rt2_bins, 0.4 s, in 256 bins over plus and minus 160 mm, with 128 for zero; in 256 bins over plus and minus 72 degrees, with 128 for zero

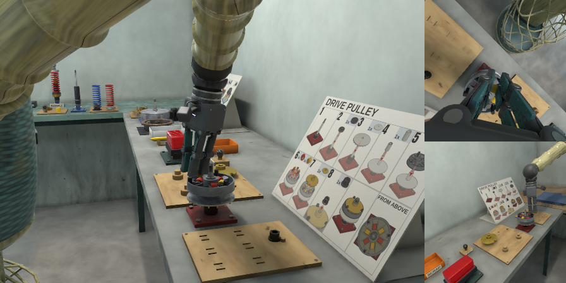R 495 -228 936, -12 13 -98, -18 97 15, 13. Camera 122 -948 1186, 49 84 -23, 87 -50 0

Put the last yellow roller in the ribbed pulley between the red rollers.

0 129 131 125 129 129 132 236
